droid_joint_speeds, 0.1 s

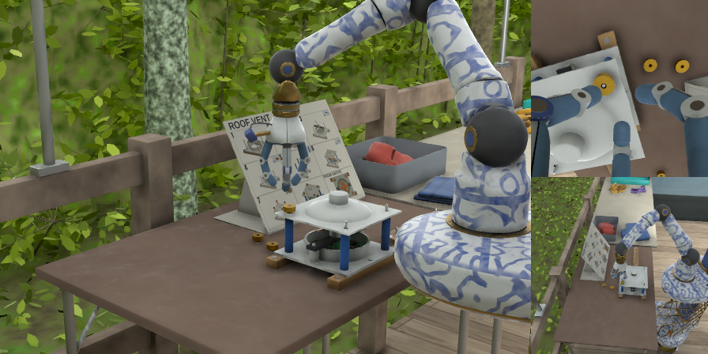R joints -121 -42 -119 105 -44 60 90, 497 -111 185, 1 0 -100, 34 -94 1, 38, tips 0 -28 146, 24 12 146, -22 16 146. Torso joints 579. Base. Camera 44 1471 665, 29 -92 -27, -95 -30 0

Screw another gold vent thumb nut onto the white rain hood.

[-0.13, -0.68, 0.03, -0.73, -0.43, 0.46, -1.69, 0.72, 0.000, 0.000, 0.000, 0.000, 0.000, 0.000, 0.000, 0.000, 0.000, -0.001, 0.000, 0.000, 0.00]
